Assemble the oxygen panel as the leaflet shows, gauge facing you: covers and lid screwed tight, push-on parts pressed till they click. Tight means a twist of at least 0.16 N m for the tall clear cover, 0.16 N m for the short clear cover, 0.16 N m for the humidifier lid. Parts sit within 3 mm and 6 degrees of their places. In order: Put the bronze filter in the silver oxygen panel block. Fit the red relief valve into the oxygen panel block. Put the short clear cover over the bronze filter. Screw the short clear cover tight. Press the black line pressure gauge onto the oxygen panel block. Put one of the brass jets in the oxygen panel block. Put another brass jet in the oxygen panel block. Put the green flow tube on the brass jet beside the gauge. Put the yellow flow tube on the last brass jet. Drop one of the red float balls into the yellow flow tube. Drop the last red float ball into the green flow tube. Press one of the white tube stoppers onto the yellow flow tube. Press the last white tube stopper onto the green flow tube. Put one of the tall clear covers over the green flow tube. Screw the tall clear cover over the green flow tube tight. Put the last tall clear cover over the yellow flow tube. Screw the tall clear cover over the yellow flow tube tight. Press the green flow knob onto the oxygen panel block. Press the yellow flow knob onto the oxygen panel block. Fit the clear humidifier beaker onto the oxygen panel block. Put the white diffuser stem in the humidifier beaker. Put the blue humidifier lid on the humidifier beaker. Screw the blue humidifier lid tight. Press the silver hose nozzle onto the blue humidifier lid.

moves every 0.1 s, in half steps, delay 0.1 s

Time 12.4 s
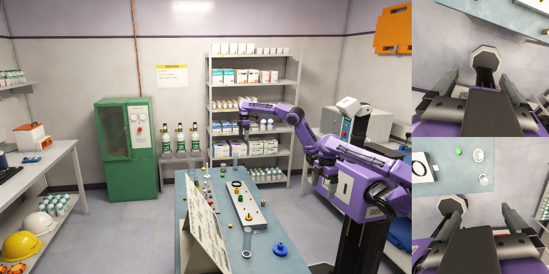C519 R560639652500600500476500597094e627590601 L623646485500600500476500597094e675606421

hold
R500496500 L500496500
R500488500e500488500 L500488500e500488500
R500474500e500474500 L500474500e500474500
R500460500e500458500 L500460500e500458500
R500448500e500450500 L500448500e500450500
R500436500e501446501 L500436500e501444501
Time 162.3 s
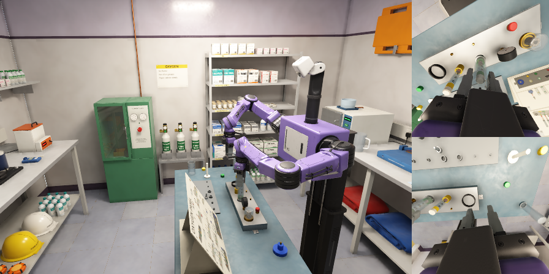C519 R531652596500600500476500597032e571581668 L542667540500600500438500422034e575616463

L500500500500598500500
hold
hold
hold
hold
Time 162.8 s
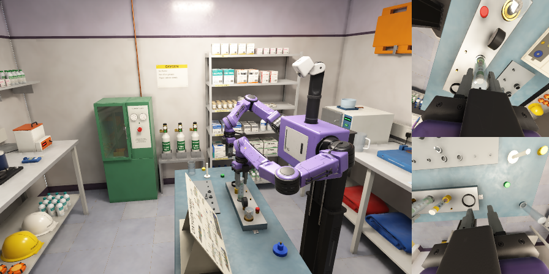C519 R531652596500600500476500597032e571581668 L542667540500600500411500455034e576620464

L500500500500500500511
hold
L500500500500492500500
L500500500500454500500
L500500500500408500500e497472494
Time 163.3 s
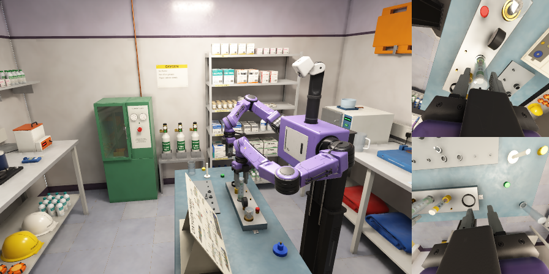C519 R531652596500600500476500597032e571581668 L542667541500600500414500449045e576619464

L500498500500374500500
L500498500500360500500e497462494
L500498500500358500500
L501500499500356500500e499458496
L501500499500356500500
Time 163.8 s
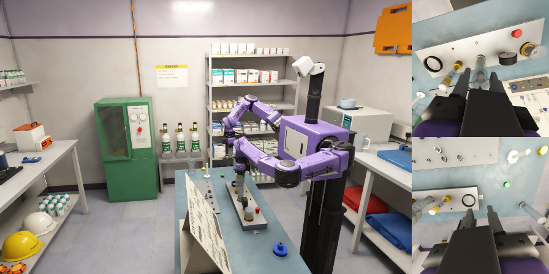C519 R531652596500600500476500597032e571581668 L542667541500600500493500400045e575610463

L500500500500356500500e499454501
L500498500500356500500
L500498500500356500500e499456507
L500498500500356500500
L500500500500356500500e501456507
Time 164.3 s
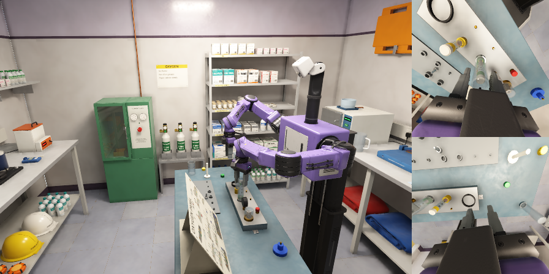C519 R531652596500600500476500597032e571581668 L542667541500600500583500444045e575600464

L500500500500356500500
L500500500500356500500e503454511
L500498500500356500500
L500498500500358500500e506450514
L500498500500356500500
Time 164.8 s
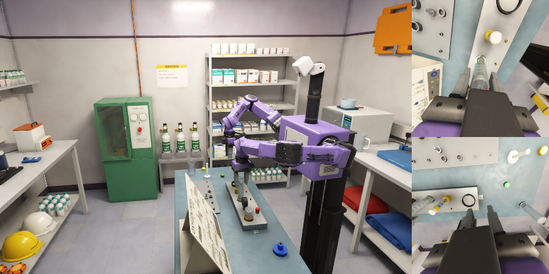C519 R531652596500600500476500597032e571581668 L542667541500600500590500544045e575589467

L500500500500356500500e507450521
L500500500500356500500
L500500500500356500500e510450524
L500498500501358501500
L501498499501364501500e513452530
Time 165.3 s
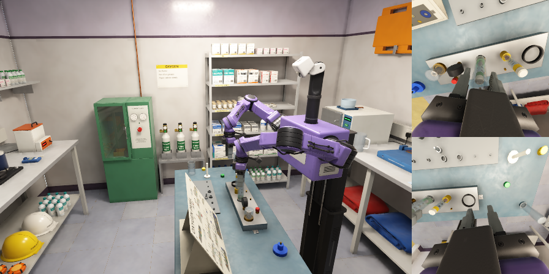C519 R531652596500600500476500597032e571581668 L542667541500600499518501598045e577580471

L501498499500404500500
L501500499501448499500
L500500500
L499500499500498500460
L499500499500500500460
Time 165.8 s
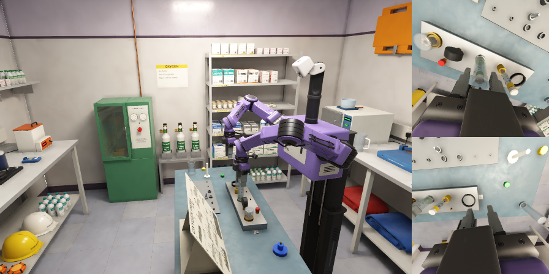C519 R531652596500600500476500597032e571581668 L542667540500600500465500594044e578574475

L500500500500500500466
hold
L500500500500508500500
L500500500500548500500
L500500500500592500500e492534474
L500500500500626500500
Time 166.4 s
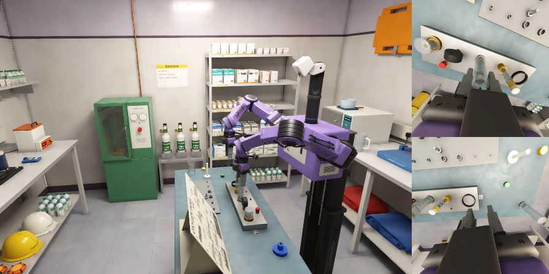C519 R531652596500600500476500597032e571581668 L542667540500600500478500597034e578574475

L500500500500640500500e487556467
L500500500500644500500
L500500500500644500500e490560470
L500500500500644500500
L500500500500644500500e494558475
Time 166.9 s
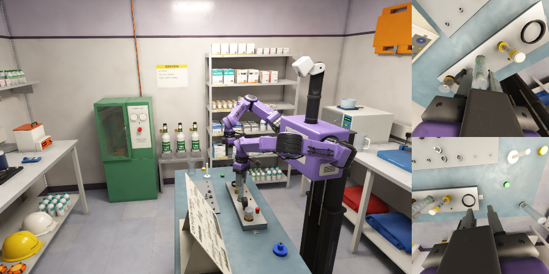C519 R531652596500600500476500597032e571581668 L542667541500600500571500571034e576585469

L500500500500644500500
L500500500500644500500e496552484
L500500500500642500500e497552486
L500500500500644500500
L500500500500644500500e499554490
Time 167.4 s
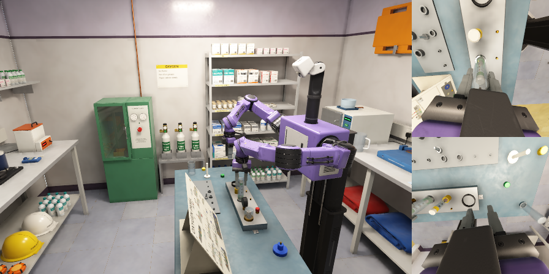C519 R531652596500600500476500597032e571581668 L542667541500600500594500465034e575598465

L500500500500644500500
L500500500500644500500e500552492
L500500500500644500500
L500500500500644500500e503554497
L500500500500644500500
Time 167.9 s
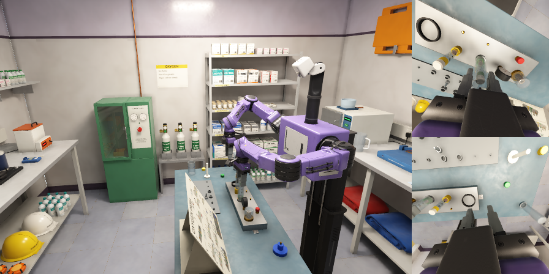C519 R531652596500600500476500597032e571581668 L542667540500600500526500404034e575606463

L500500500500644500500e503550503
L500500500500644500500e503548506
L500500500500644500500
L500500500500636500500e504544507
L500500500500598500500
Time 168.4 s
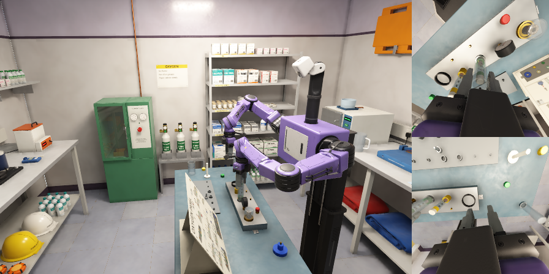C519 R531652596500600500476500597032e571581668 L542667540500600500430500429034e576616463

hold
hold
hold
hold
L500498500500500500511
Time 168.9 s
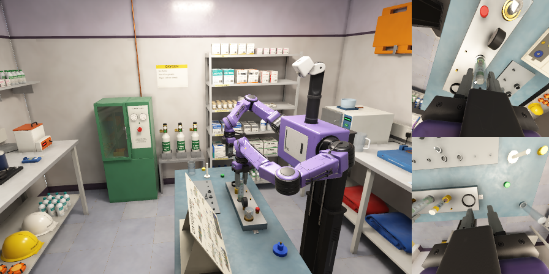C519 R531652596500600500476500597032e571581668 L542667540500600500411500455034e576620464

hold
L500500500500492500500
L500500500500454500500e497486500
L500500500500408500500e496474499
L500500500500374500500
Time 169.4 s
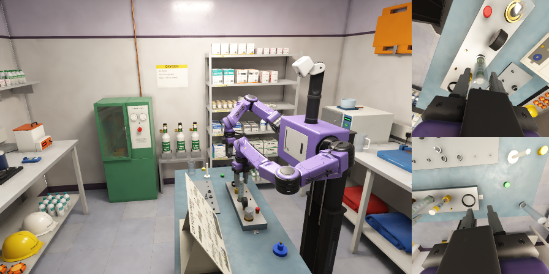C519 R531652596500600500476500597032e571581668 L542667540500600500417500444045e576620464

L500500500500360500500e496458496
L500500500500358500500
L500498500500356500500e497454497
L500498500500356500500
L500498500500356500500e497456503
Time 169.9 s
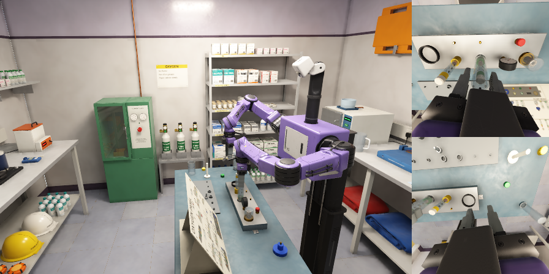C519 R531652596500600500476500597032e571581668 L542667541500600500514500401045e575609463

L500500500500356500500
L500500500500356500500e500458503
L501500499500356500500
L501498499500356500500e501454507
L500498500500356500500
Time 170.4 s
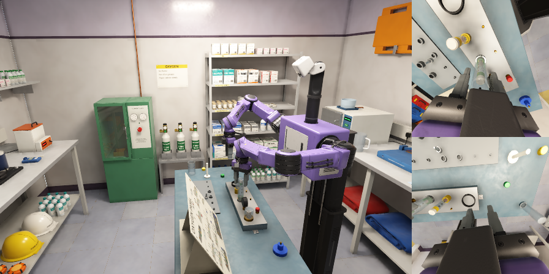C519 R531652596500600500476500597032e571581668 L542667540500600500593500462045e575598464

L500498500500356500500e503452511
L500500500500356500500
L500500500500356500500e506450514
L500500500501356501500
L500498500501358501500e508448520
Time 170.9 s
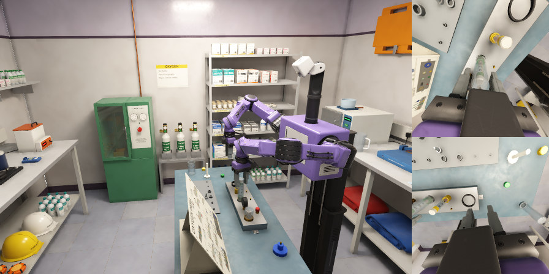C519 R531652596500600500476500597032e571581668 L542668540500600499579500562045e575588468

L500498500500358500500e510448521
L500498500501358499500
L500500500501356499500e511448528
L500500500500364500500
L500500500500402500500e510466521
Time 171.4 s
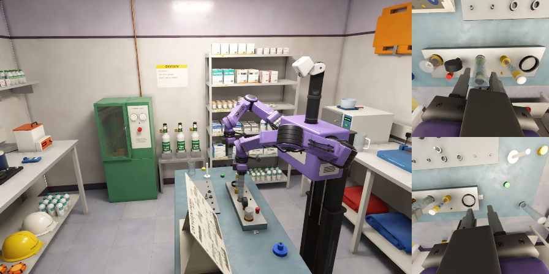C519 R531652596500600500476500597032e571581668 L542667541500600500497500600045e577578472

hold
hold
L500498497500498500460
L500500497500500500460
L500500500500500500466
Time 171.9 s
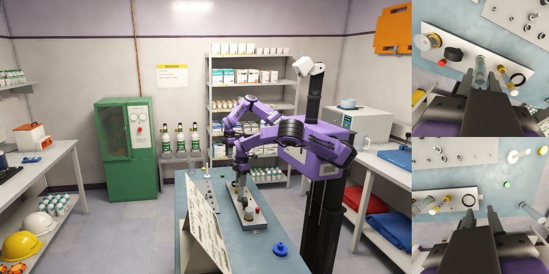C519 R531652596500600500476500597032e571581668 L542667540500600500465500594034e578574475

hold
L500500500500508500500
L500500500500546500500
L500500500500592500500e490536476
L500500500500626500500
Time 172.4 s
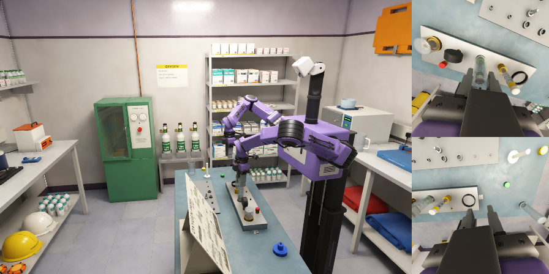C519 R531652596500600500476500597032e571581668 L542667540500600500486500599034e578576474

L500500500500640500500e487558465
L500500500500644500500
L500500500500644500500e490558473
L500500500500644500500
L500500500500644500500e494556477
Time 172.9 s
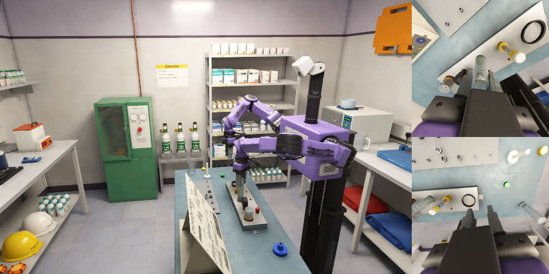C519 R531652596500600500476500597032e571581668 L542667541500600500571500571034e576585469

L500500500500644500500
L500500500500644500500e497556480
L500500500500644500500
L500500500500644500500e499552487
L500500500500644500500e500550489
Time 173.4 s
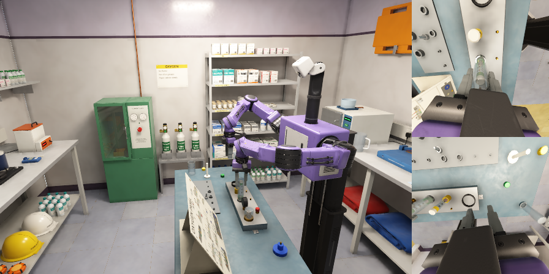C519 R531652596500600500476500597032e571581668 L542668541500600500597500474034e575596465

L499500499500644500500e499556493
L499500499500644500500
L499500499500642500500e501548496
L499500499500642500500
L499500499500644500500e503550500
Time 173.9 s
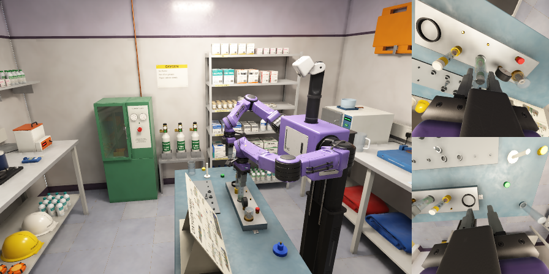C519 R531652596500600500476500597032e571581668 L542668540500600500517500401034e575609463

L500500500500644500500
L500500500500644500500e504552504
L500500500500644500500
L500500500500636500500e506548506
L500500500500598500500
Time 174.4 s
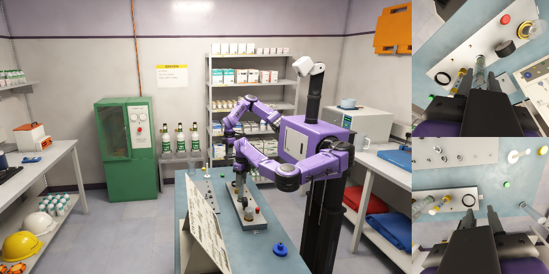C519 R531652596500600500476500597032e571581668 L542668540500600500430500428034e576617463

L500500500500554500500
hold
hold
hold
R500476500500496500500 L500498500500500500514
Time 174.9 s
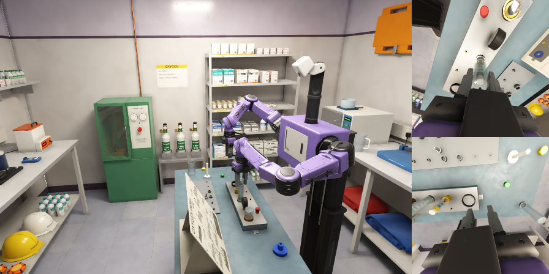C519 R531652596500600500476500597032e571581668 L542668540500600500411500455034e576621464

R501450504500492500500
R504416516500480500500
R510404533500468500500 L500496500
R519422562500454500500e546550547 L501476501
R528456591501442499520e552610564 L500450500500496500500
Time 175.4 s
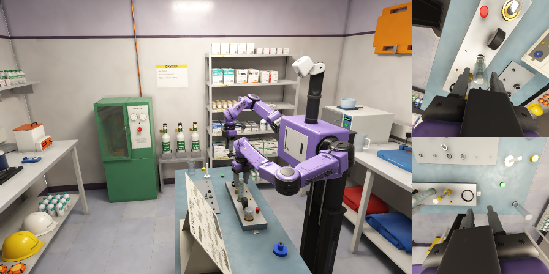C519 R532637601499600499460500592032e577581672 L542667540500600500411500455048e576620464

R535500618501436499500 L501428499500474500500
R536534633501436499500 L503420492500444500500
R537556637501438499500e602678537 L507430479500414500500e506422477
R539568633503438500500e612656516 L512448463500396500500e513428465
R539576627504440499500e624628503 L514466449501386499500e527440456
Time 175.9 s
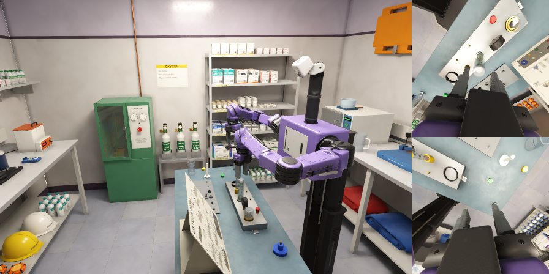C519 R538641624500600498427501568052e590610682 L543653539499600500430500428048e575609462

R538580626504440499500e627596492 L516476442501384499500e533442451
R538582623504438499500e623578482 L517484435501382499500e538446448
R535580618504436499500e610564475 L520488432499382499500e544450445
R529570589504442499500e584550474 L520490427499382499500e550456445
R518556558503454500500e554536478 L522492425499382499500e555458445
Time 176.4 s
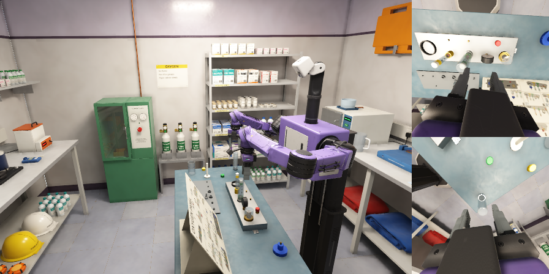C519 R546657649500600498404500530052e615633680 L546649526499600500508501400048e582597451

R510534527503470500500 L520494421501382499500e561464442
L520498418501382499500e564464448
L522498417500382500500e567472448
L524500417499384499500e568474452
L526500418499384499500e570478457
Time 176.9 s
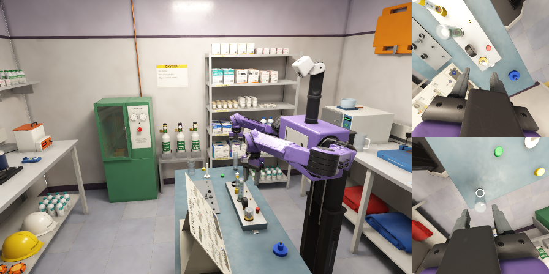C519 R547663654500600500401500513052e623637677 L551648507499600500586501448048e598588437

L523500418501384499500e572482459
L523502418501382499500e572490462
R500500500 L522502420501382499500e572494465
L523502421499382499500e568498469
L522502422499382499500e567500473
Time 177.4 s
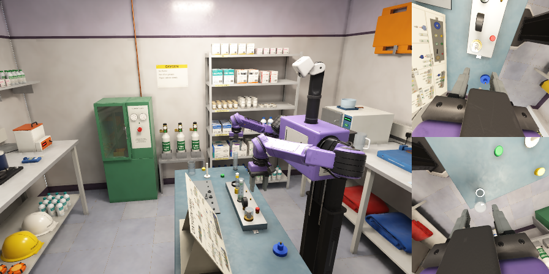C519 R547663654500600500401500513052e623637677 L556649492499600501597501523048e611586430

L522504425499382499500e564504476
L520506429499382499500e561506479
L517506435500384497500e555508482
L516506439500384500500e550508488
L514506449500386500500e541510490
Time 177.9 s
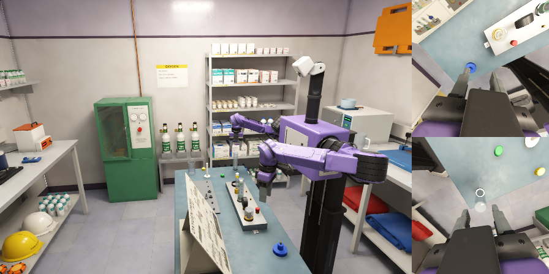C519 R547663654500600500401500513052e623637677 L560649477499600500547500588048e624587425

L512508460500390500500
L507508473501408499500
L504508484500432500500
L501506493500460500500
hold
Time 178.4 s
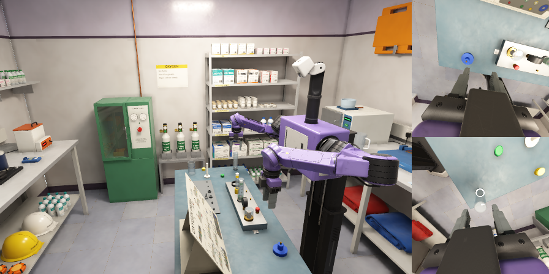C519 R547663654500600500401500513052e623637677 L562651470499600500480500598048e631589423

hold
hold
hold
R500516500e506502497
R500536500e510508493
R501554501e518512490
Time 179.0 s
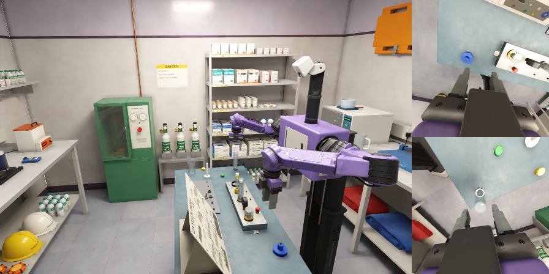C519 R547664654500600500401500513052e623637677 L562651470499600500476500597048e632588423

R501562501e520514489
R503558500e518510490
R500550500e514504494
R500532500e511500497
Re504498499
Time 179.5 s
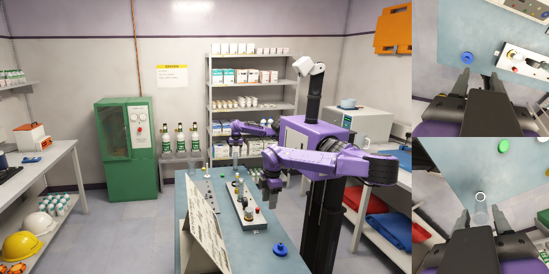C519 R548676654500600500401500513052e626639676 L562651470499600500476500597048e632589423

hold
R501500499500502500460
R501500499500502500460
R500500500500500500460
R500500500500500500490
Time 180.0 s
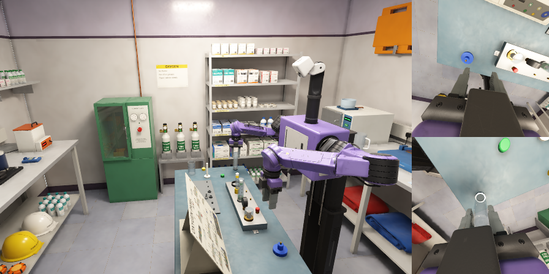C519 R548677654500600500401500513034e627639676 L562651470499600500476500597048e632588423

R500500500500500500490
R500500500500500500490
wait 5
R493476493501484501500
R485454482501466501500
R463430449500438500500e428456532
R447422418501418499500e391440538
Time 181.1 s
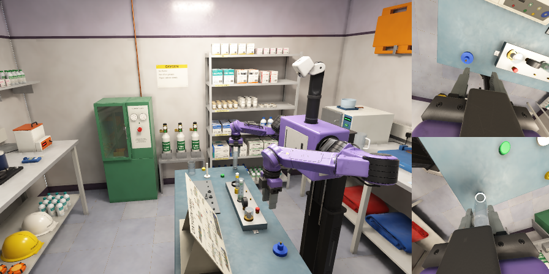C519 R546672653499600500400499502034e623636678 L562651470499600500476500597048e632588423

R436422387500408497500e358424533
R436428372500406500500e353404522
R443432363499406499500
R451434357497408500500
R461434353497408500500
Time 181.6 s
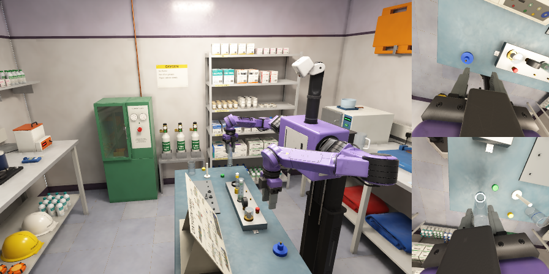C519 R534657629501600502420502440034e592613683 L562651470499600500476500597048e632588423

R468436351497408500500
R478438347496408501500
R487440344496406501500
R499440343496402501500e414402399
R509440344497398500500e421424395
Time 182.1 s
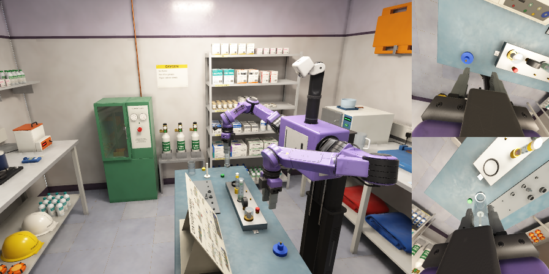C519 R528644598501600502474502404034e569580666 L562651470499600500476500597048e631588423

R525444346497392500500e430444395
R536448352497388497500e438456398
R550460369497384497500e448474411
R556474391497388497500
R547496428497408500500
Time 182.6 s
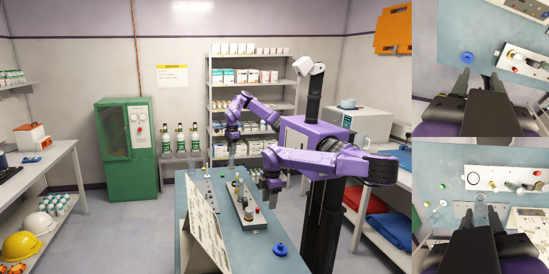C519 R533634570501600502543502410034e558571649 L562651470499600500476500597048e632588423

R531512461497434500500
R514516486497462500500
hold
hold
hold
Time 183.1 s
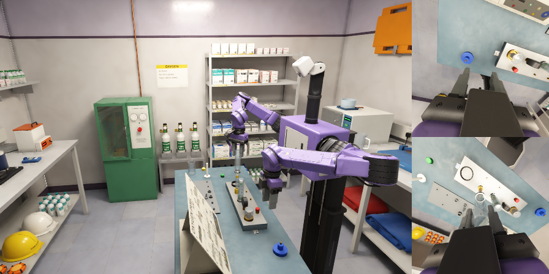C519 R540635561500600501579501439034e554573643 L562651470499600500476500597048e632588423

hold
R503518500
R501540501
R501564501497500500500
R500576500
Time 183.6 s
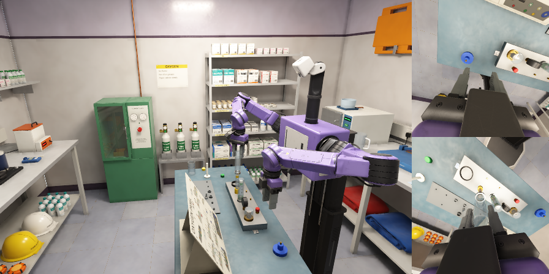C519 R540639561500600501579501439034e552575643 L562651470499600500476500597048e632588423

R500580500e480542500
R500582500e480542497
R501574501e483538494
R501564501e487530496
R501540501500500500500e492518497
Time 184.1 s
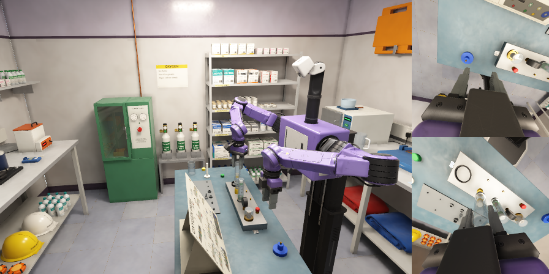C519 R540654561500600500579500439034e549582642 L562651470499600500476500597048e632588423

hold
R500504500
hold
hold
R500500500
R500502500
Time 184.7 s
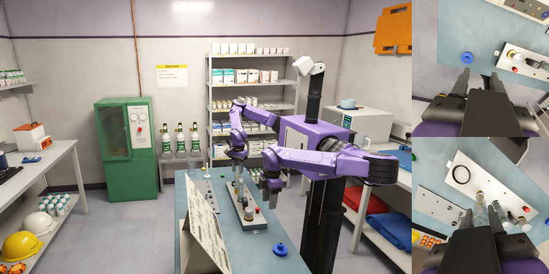C519 R540659561500600500579500439034e548584642 L562651470499600500476500597048e632588423

R499506501
R500510500
R500514500
R500514500
R500514500
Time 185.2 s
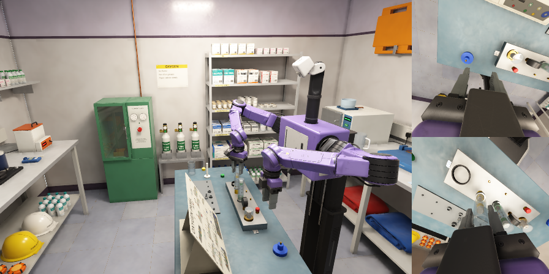C519 R540661561500600500579500439034e548584642 L562651470499600500476500597048e632588423

R500514500
R500514500
R500516500
R500514500
R500514500
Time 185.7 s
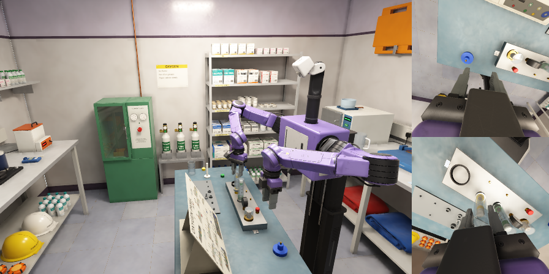C519 R540665561500600500579500439034e547586641 L562651470499600500476500597048e632588423

R500514500
R501512501
hold
hold
R500502500500546500500e501492496
